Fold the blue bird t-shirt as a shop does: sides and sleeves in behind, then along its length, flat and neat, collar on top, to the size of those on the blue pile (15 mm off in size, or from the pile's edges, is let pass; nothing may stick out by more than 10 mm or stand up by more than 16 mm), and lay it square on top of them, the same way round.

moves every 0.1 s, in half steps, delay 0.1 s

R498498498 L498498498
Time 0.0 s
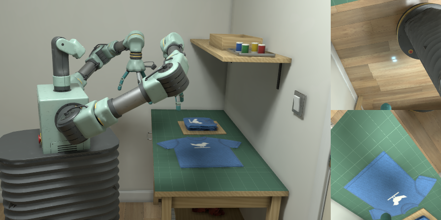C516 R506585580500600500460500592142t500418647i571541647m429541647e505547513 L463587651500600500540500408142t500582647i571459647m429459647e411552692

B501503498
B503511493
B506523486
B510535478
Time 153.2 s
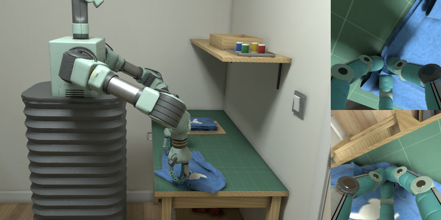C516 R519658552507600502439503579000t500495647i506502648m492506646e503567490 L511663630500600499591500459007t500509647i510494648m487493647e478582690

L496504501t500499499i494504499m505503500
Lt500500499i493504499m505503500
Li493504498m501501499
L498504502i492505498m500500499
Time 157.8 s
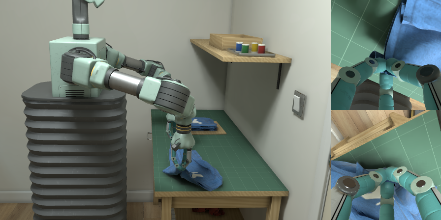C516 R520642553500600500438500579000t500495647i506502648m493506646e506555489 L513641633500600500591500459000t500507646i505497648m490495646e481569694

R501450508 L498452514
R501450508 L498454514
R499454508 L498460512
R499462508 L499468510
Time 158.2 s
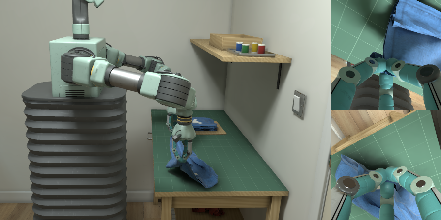C516 R520634554500600500438500579000t500495647i506502648m493506646e507550490 L514633635500600500591500459000t500507646i505497648m490495646e481564697

R499472506 L497476508
L497484504
R498492500
hold
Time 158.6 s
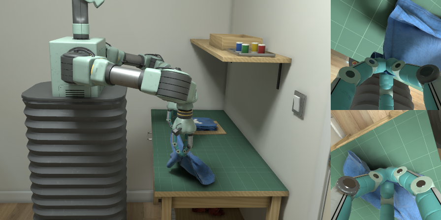C516 R521629556500600500438500579000t500495647i506502648m493506646e507548490 L514630636500600500591500459000t500507646i505497648m490495646e480562698

L498498500
hold
hold
hold
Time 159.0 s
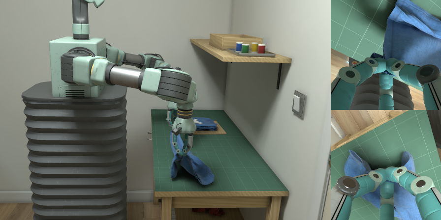C516 R520629555500600500438500579000t500495647i506502648m493506646e507548490 L514630636500600500591500459000t500507646i505497648m490495646e480562698

R498498498
hold
hold
R496498497
hold
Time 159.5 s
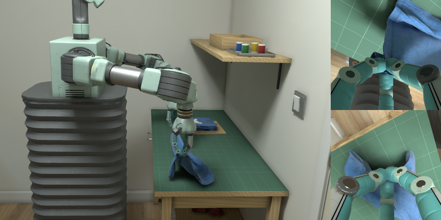C516 R520629555500600500438500579000t500495647i506502648m493506646e507548490 L514630636500600500591500459000t500507646i505497648m490495646e480562698

hold
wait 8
R498490502 L498488502
R495480503 L495480503
R495466507 L495466507500500498500
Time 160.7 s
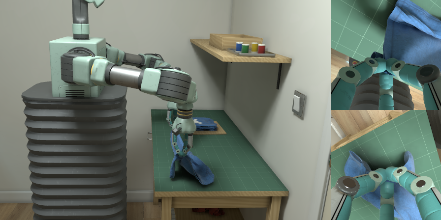C516 R520628555500600500438500579000t500495647i506502648m493506646e507547490 L514629637500600500591500459000t500507646i505497648m490495646e480561698

R492454511 L490456511
R490442513 L490444515
R488434514 L487434518
R486430516e504452513 L485430520
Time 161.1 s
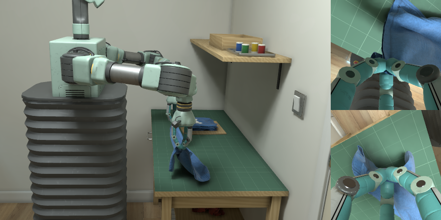C516 R519620557500600500438500579000t500495647i506502648m493506646e507542490 L512620639501600500591499459000t500507646i505497648m490495646e479556701

R483428518 L485426520
R485426518 L483428520
R483428518 L483428520
R481430518 L481430520
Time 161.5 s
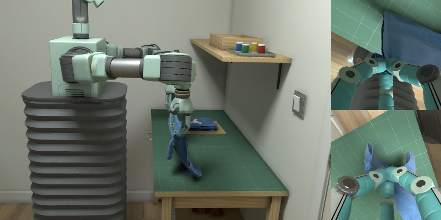C516 R517608561500600500438500579000t500495647i506502648m493506646e508534492 L510608643501600500591499459000t500507646i505497648m490495646e476548705

R481432518 L481430520
R479432517 L479432519
R477434517 L477434519
R477436517 L477436519
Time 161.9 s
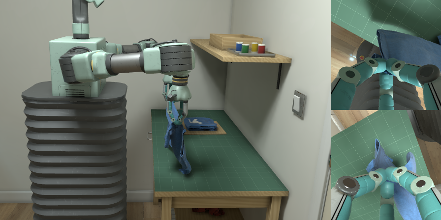C516 R514596564500600500438500579000t500495647i506502648m493506646e507527495 L507597646501600500591499459000t500507646i505497648m490495646e472542708

R475436517 L475436519
R475438517 L475436519
R474438517 L473438519
R472440516 L471440518
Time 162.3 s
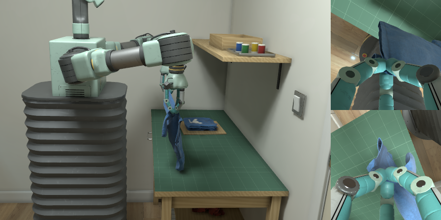C516 R510586567500600500438500579000t500495647i506502648m493506646e507520497 L503586650501600500591499459000t500507646i505497648m490495646e468536711

R472442516 L472444516
R472450514 L474448515
R476458511 L476456511
R481468507 L481466507
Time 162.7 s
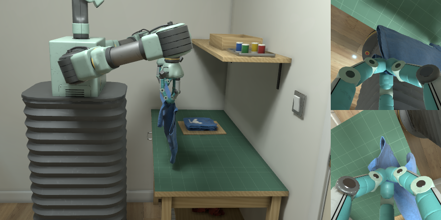C516 R506577570500600500438500579000t500495647i506502648m493506646e506515500 L499578653501600500591499459000t500507646i505497648m490495646e464531713

R485476504 L485476506
R490484501 L492484503
R494492499
L496496497
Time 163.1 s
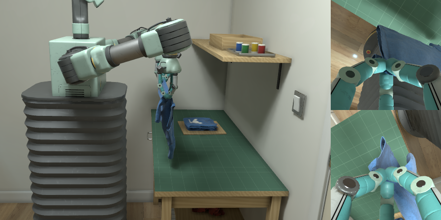C516 R504574571500600500438500579000t500495647i506502648m493506646e506513501 L497575654501600500591499459000t500507646i505497648m490495646e462530714

hold
hold
R498498498
hold
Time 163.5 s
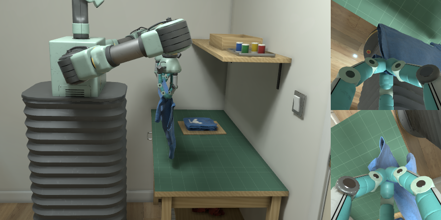C516 R504574571500600500438500579000t500495647i506502648m493506646e506513501 L497575654500600500591500459000t500507646i505497648m490495646e462530714

L497498495
hold
hold
hold
hold
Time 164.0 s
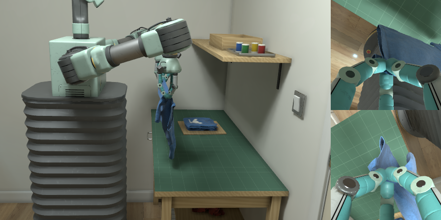C516 R504574571500600500438500579000t500495647i506502648m493506646e506513501 L497575654500600500591500459000t500507646i505497648m490495646e462530713

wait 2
R492498497500502502500 L492496497500500502500
R488498496 L488496496
R480498497499500504500 L480496497499500504500
R474498496499500506500 L474498496499500506500
R466498495499500508500 L466498495499500508500
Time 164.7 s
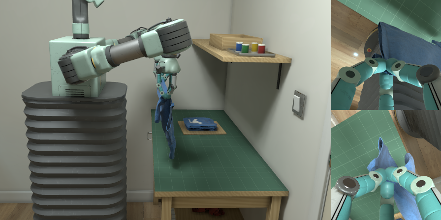C516 R502574571498600500439499579000t500495647i506502648m493506646e506513501 L494575654498600500591501459000t500507646i505497648m490495646e462530714

R462500495499500510500 L464500495499500510500
R462500495501500510500 L462500495499500510500
R464502495501500510500 L464502495501500510500
R466502495500500512500 L464502495501500510500
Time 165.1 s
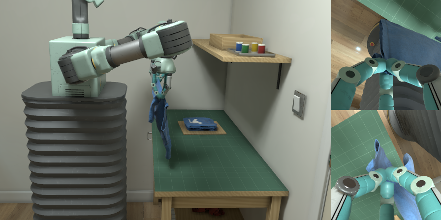C516 R496575570492600499439496579000t500495647i506502648m493506646e506515501 L488575653493600499591506459000t500507646i505497648m490495646e461530715

R466504495498500512500 L466502495500500512500
R466504495498500512500 L468504496498500512500
R468508496498500512500 L468506496498500512500
R470514496500500512500 L471512494498500512500
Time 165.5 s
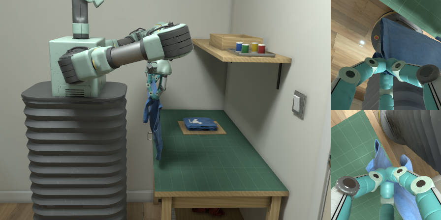C516 R490576570486599498439492579000t500495647i506502648m493506646e507517501 L483576653486599498590512459000t500507646i505497648m490495646e460531715

R470520496500500512500 L471520494498500512500
R470528496500500512500 L473528494498500512500
R473534494498500512500 L472534496500500512500
R476538495498500512500 L476536497500500512500
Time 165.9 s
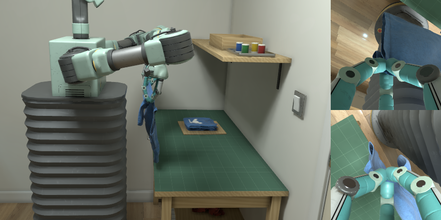C516 R485580569478598498440488579000t500495647i506502648m493506646e509522501 L478581652479598498589518459000t500507646i505497648m490495646e460535716

R480536495499500510500 L478534497501500510500
R484530498499500508500 L484528496499500508500
R486520498 L488520496
R490510497 L492512497
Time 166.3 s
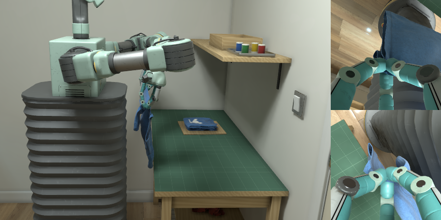C516 R483586569473596497441486579000t500495647i506502648m493506646e510527502 L475587652473596497588523459000t500507646i505497648m490495646e460538716

L494504497500500502500
hold
R498498498
hold
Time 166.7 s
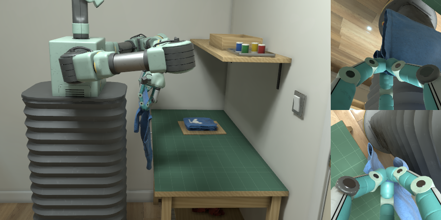C516 R482587569473596497440486579000t500495647i506502648m493506646e510528502 L475587652473596497588524459000t500507646i505497648m490495646e460539716

hold
hold
hold
hold
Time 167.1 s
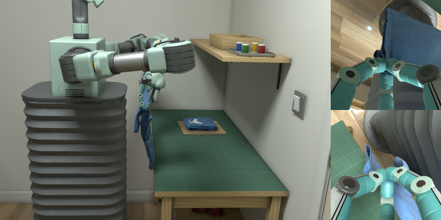C516 R482587569473596497441486579000t500495647i506502648m493506646e510528502 L475587652473596497588524459000t500507646i505497648m490495646e460539716

hold
hold
hold
R498500498
R498504498 L498504498
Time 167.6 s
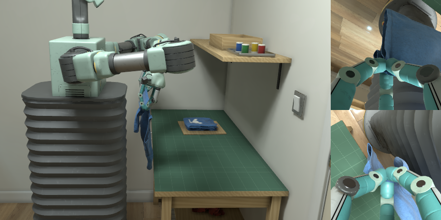C516 R482587569473596497440486579000t500495647i506502648m493506646e510528502 L475587652473596497588524459000t500507646i505497648m490495646e460539716

R498512498 L498512498
R496522497e502512498 L496522497
R496530497e503514496 L496528497
R498538498 L496536497500500498500
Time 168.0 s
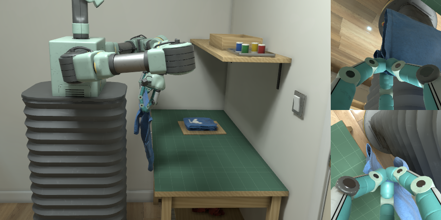C516 R482591569473596497440486579000t500495647i506502648m493506646e510530502 L475592652472596497588524459000t500507646i505497648m490495646e460540716

R498544498 L498542498
R498550498 L500550498
R498554498 L500554498
R498558498 L500558498
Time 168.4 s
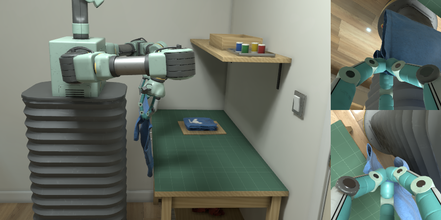C516 R482599569473596497441486579000t500495647i506502648m493506646e511535502 L475599652473596497588523459000t500507646i505497648m490495646e460545716

R500560498502500498500 L500558498500500498500
R500558498 L500556498
R501556496 L500554498
R502552498500502498500 L501550496500500498500
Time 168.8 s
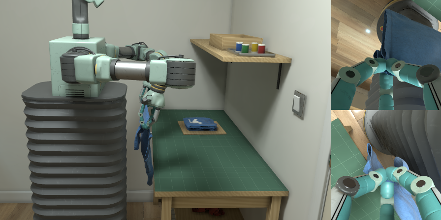C516 R483609569473596498440485579000t500495647i506502648m493506646e512542502 L476610652474596497588523459000t500507646i505497648m490495646e459550716

R503550496 L502548498501500496500
R506546499501500494500 L506546499501500494500
R510542497501500490500 L512542500501500490500
R518540500500500488500 L520540499502500488500
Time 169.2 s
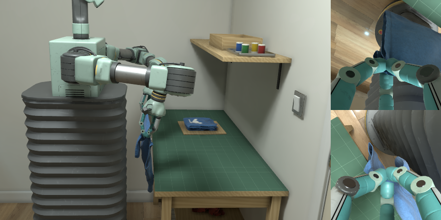C516 R484618569476597498440487579000t500495647i506502648m493506646e512547503 L477618652476597498589521459000t500507646i505497648m490495646e459554716

R526538500500500486500 L526538500502500488500
R536536501502500486500 L536536501502500488500
R544534502502500486500 L542534502500500488500
R548532501502500488500 L548530503500500486500
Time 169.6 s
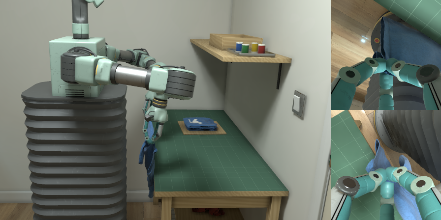C516 R490625569483599499440491579000t500495647i506502648m493506646e512550503 L483625653483599498590515459000t500507646i505497648m490495646e460557715

R550530501502500488500 L548528501500500486500
R548528501502500488500 L548526503502500486500
R548524501502500488500 L548524503502500488500
R550522503500500488500 L550522503502500488500
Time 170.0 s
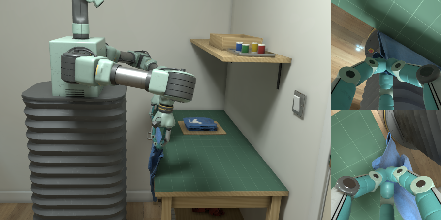C516 R499630570490599499439494579000t500495647i506502648m493506646e512552503 L492630653490600499591508459000t500507646i505497648m490495646e462560713

R552520503500500488500 L552520501502500488500
R554518503502500488500 L554518501502500488500
R556516502502500488500e501500504 L556516502501500490500
R558514502501500490500e503496508 L558514502501500490500
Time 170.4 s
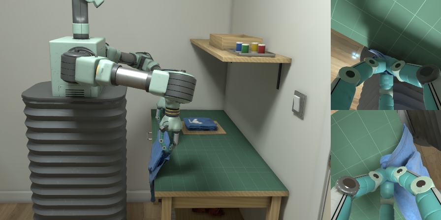C516 R509634571496600500439498579000t500495647i506502648m493506646e512552505 L502634654497600499591503459000t500507646i505497648m490495646e464562711

R560514502501500490500 L560512502501500490500
R560514502501500490500 L560512504502500488500
R560514502502500488500 L560512504502500488500
R560514502500500488500 L560512504500500488500
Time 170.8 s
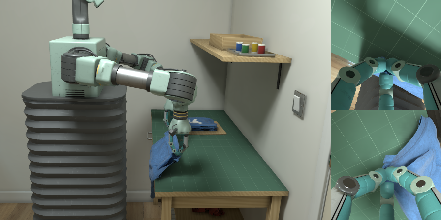C516 R521637572503600500439502579000t500495647i506502648m493506646e512552506 L514637655503600500591497459000t500507646i505497648m490495646e468563708

R560512502502500488500 L562512502499500490500
R560514504501500490500 L560514502501500490500
R558514504501500490500 L558514504501500490500
R556516504501500490500 L554516501501500490500
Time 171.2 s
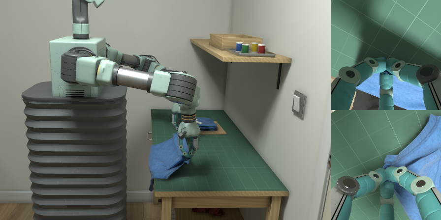C516 R531640573508600501439505579000t500495647i506502648m493506646e513554508 L523640656508600500591493459000t500507646i505497648m490495646e471565705

R554516501501500490500 L554516503501500490500
R552518501501500492500 L552518501501500490500
R552518501501500492500 L554518503501500492500
R552520501499500492500 L552518503501500492500
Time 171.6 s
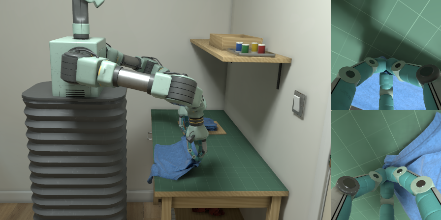C516 R540643573513599501439507579000t500495647i506502648m493506646e513557511 L533644656513599501590488459000t500507646i505497648m490495646e474567702

R552520503501500492500 L552518503501500492500
R552520503501500492500 L550518503501500492500
R550520503501500492500 L550520503501500492500
R548520503501500492500 L548520503501500492500
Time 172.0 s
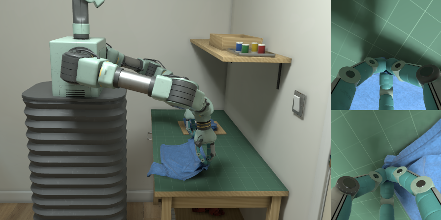C516 R550647574517599501439509579000t500495647i506502648m493506646e513560515 L543647657517599501590485459000t500507646i505497648m490495646e478570697

R546520502501500492500 L546520502501500492500
R544518502501500492500 L544518502501500492500
R540518501501500492500 L542518502501500492500
R538518501501500492500 L540518501501500492500
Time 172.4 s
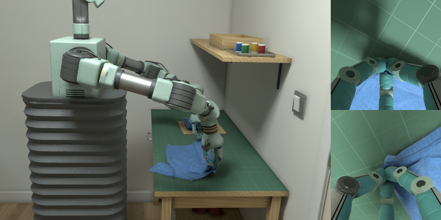C516 R558651575521598502440512579000t500495647i506502648m493506646e513564519 L551651658521598501589481459000t500507646i505497648m490495646e481573693

R538516499501500492500 L538516501501500492500
R536516501501500492500 L536516501
R534516501 L534514501501500494500
R532516500501500494500 L530516500501500494500
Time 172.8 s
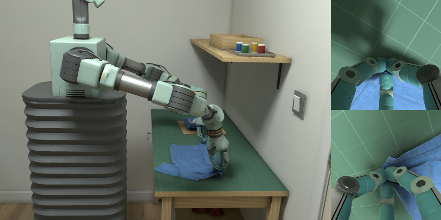C516 R565654575525597502440514579000t500495647i506502648m493506646e512567522 L558655658524597502589479459000t500507646i505497648m490495646e483575688

R528514502501500494500 L528514500501500492500
R524512501499500494500 L524512499
R520510501499500494500 L520510501501500494500
R516508500 L516508500
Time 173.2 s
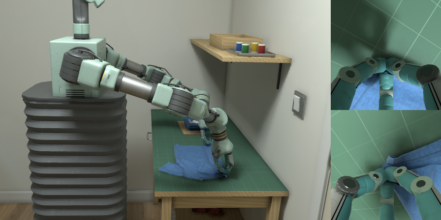C516 R570657576527596502441515579000t500495647i506502648m493506646e511570527 L563658659528596502588476459000t500507646i505497648m490495646e485577685

R512506498501500496500 L512506500501500496500
R508504499 L510502499
R504502499 L508502499
R502500498500502498500 L502500498500500498500
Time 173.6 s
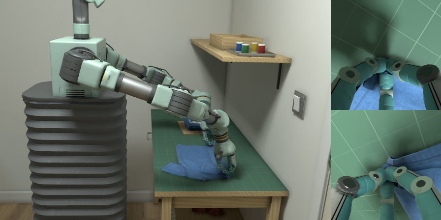C516 R573659576529596502441516579000t500495647i506502648m493506646e511571528 L566659659529596502587474459000t500507646i505497648m490495646e486578682

hold
hold
hold
hold
L498496498
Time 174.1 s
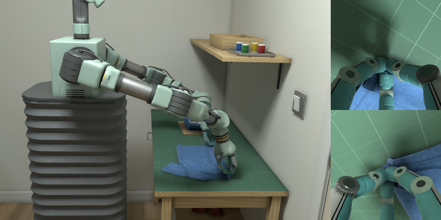C516 R573659576529596502441517579000t500495647i506502648m493506646e511572529 L566659659530596502587474459000t500507646i505497647m490495646e486579682

R496496497
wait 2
R498498498 L498498500
R501500496500500502500 L502500500500500502500
R503504496501500504500 L504504501499500504500
R505506497 L506504499
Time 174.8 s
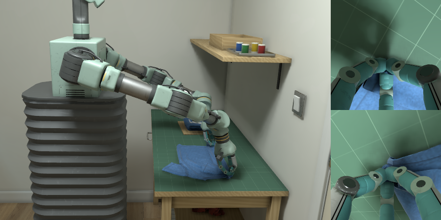C516 R574659576528596502441516579000t500495647i506502648m493506646e511572530 L567660659528596502588475459000t500507646i505497647m490495646e487579681

R505506497501500504500 L504504501499500504500
R502504498499500504500 L504504501501500504500
hold
hold
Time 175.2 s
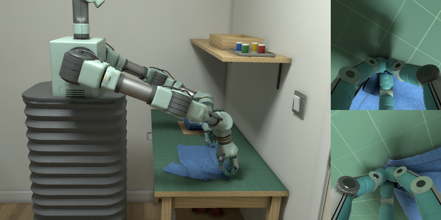C516 R575661576526597502441514579000t500495647i506502648m493506646e510573533 L568661659526597502588477459000t500507646i505497647m490495646e488579678

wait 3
Rt500526482i466482470m529481476 Lt500476484
R498496498t500516488i476488480m520487484 Lt500485489i479512481m522512484
Rt500494498i498500494m501498496 Lt500503497i499501494m504502495
Rt500483499i515510498m486506500 Lt500515500i514492499m491494500
Rt500484499i517513499m484508501 Lt500517501i517489500m488492501
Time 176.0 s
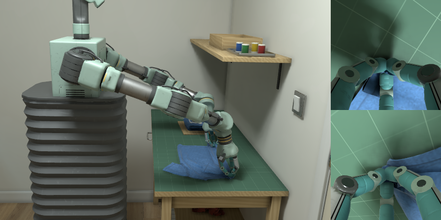C516 R575661576526597502441514579005t500489646i508503645m491506644e510573533 L568661660526597502588477459005t500512644i508497644m490495644e488579678

Rt500483501i518513501m483509503 L496494497t500516502i517488502m486491503
Rt500492501i509506501m492504502 L496494497t500506501i508494501m493495502
Ri502501501m498501501 Li502499501m495497502
Lt500498500m497498501
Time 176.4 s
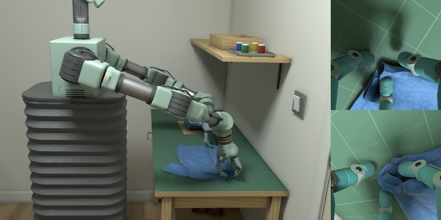C516 R575661576526597502441514579039t500474647i524514646m476514647e510573533 L568661659526597502588477459035t500526647i522487646m479488646e488579678

hold
R496494497
L496496497m498498501
L496494497
R494494497
